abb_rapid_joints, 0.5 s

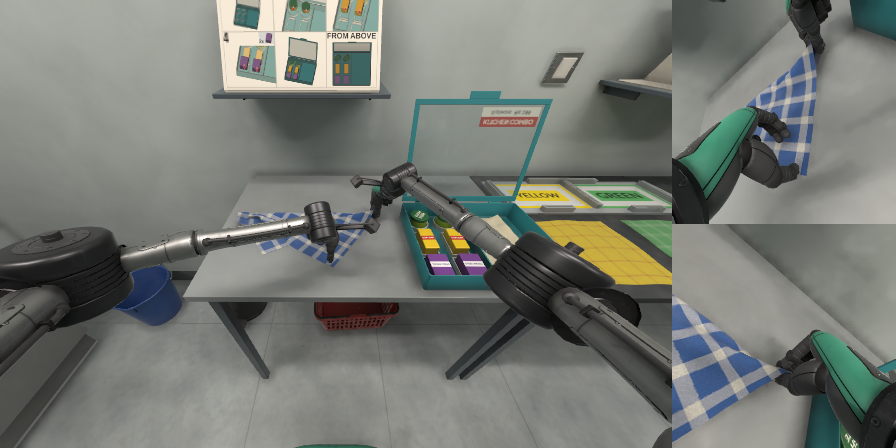R joints 75 13 -61 42 43 -54 29, 737 -130 27, 0 3 -100, 100 1 0, 0, tips 14 42 124, 24 49 125, 4 48 125, -10 43 56, -22 42 51. L joints 81 25 -90 92 38 -71 77, 572 16 26, 1 0 -100, -100 -2 -1, 40, tips 15 -19 124, 24 -74 125, 6 -75 125, -10 -40 66, -21 -39 60. Torso joints 231. Base. Head 0 33. Camera 151 0 490, 75 0 -66, 0 -100 0
T_ROB_R: MoveAbsJ [75.1,13.1,-60.9,42.2,43.0,-53.9,28.8], vmax, fine, tool0;
T_ROB_R: g_MoveTo 0.0;
T_ROB_R: Set_thumb [13.9,42.5,124.5];
T_ROB_R: Set_index [24.0,49.4,125.5];
T_ROB_R: Set_middle [4.3,47.6,125.2];
T_ROB_R: Set_ring [-10.5,42.9,55.9];
T_ROB_R: Set_little [-22.0,41.9,51.0];
T_ROB_L: MoveAbsJ [81.1,25.2,-90.3,91.8,37.7,-71.3,76.9], vmax, fine, tool0;
T_ROB_L: g_MoveTo 40.4;
T_ROB_L: Set_thumb [15.2,-19.1,124.3];
T_ROB_L: Set_index [23.7,-74.3,125.0];
T_ROB_L: Set_middle [6.5,-74.6,125.4];
T_ROB_L: Set_ring [-9.8,-40.3,65.6];
T_ROB_L: Set_little [-21.0,-39.4,59.7];
Set_torso [230.9];
Set_base [0.0,0.0,0.0];
Set_head [0.1,32.9];

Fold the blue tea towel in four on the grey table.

T_ROB_R: g_MoveTo 0.3;
T_ROB_R: Set_thumb [17.1,63.5,115.7];
T_ROB_R: Set_index [20.6,39.4,121.3];
T_ROB_R: Set_middle [5.0,38.0,120.2];
T_ROB_R: Set_ring [-10.7,43.2,55.7];
T_ROB_R: Set_little [-21.4,41.3,51.3];
T_ROB_L: MoveAbsJ [80.3,25.0,-90.6,91.1,36.9,-70.6,77.2], vmax, fine, tool0;
T_ROB_L: g_MoveTo 40.2;
T_ROB_L: Set_thumb [15.2,-18.3,124.0];
T_ROB_L: Set_index [23.4,-74.5,125.0];
T_ROB_L: Set_ring [-9.9,-40.3,65.7];
T_ROB_L: Set_little [-20.7,-39.4,59.7];
Set_base [0.0,0.1,0.0];
